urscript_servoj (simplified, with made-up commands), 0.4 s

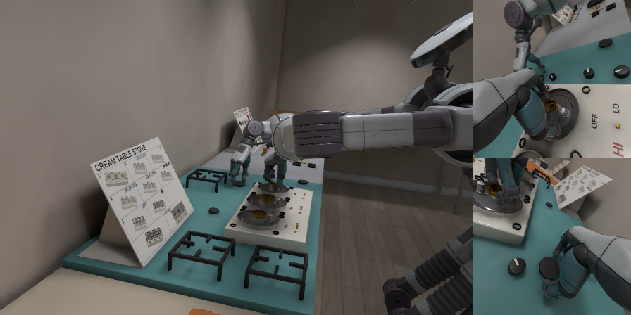R joints 96 46 -76 77 105 -57 -50, 824 -224 24, 1 2 -100, 34 94 2, 43, tips 22 15 149, 22 101 150, 9 54 93. L joints 114 33 -103 113 54 -47 45, 650 -85 66, 1 -1 -100, -64 77 -2, 18, tips 24 -32 132, 25 -85 135, 8 -56 79. Torso joints 423. Base. Camera 480 1355 532, 22 -95 -24, -97 -24 8
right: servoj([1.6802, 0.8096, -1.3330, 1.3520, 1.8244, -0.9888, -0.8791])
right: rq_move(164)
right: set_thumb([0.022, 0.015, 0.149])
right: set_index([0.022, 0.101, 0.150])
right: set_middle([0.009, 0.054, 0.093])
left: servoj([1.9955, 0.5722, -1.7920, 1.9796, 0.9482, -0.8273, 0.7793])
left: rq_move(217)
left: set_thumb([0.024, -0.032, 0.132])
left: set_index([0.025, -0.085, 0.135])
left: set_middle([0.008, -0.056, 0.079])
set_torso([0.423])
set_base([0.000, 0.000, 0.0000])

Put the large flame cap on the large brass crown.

right: servoj([1.6702, 0.8072, -1.3319, 1.3483, 1.8209, -0.9814, -0.8848])
right: rq_move(163)
right: set_thumb([0.021, 0.015, 0.149])
right: set_index([0.021, 0.101, 0.150])
left: servoj([1.9890, 0.5717, -1.7934, 1.9767, 0.9415, -0.8247, 0.7803])
left: rq_move(250)
left: set_thumb([0.024, -0.041, 0.130])
left: set_index([0.027, -0.076, 0.132])
left: set_middle([0.008, -0.055, 0.080])
set_base([0.000, 0.000, -0.0002])
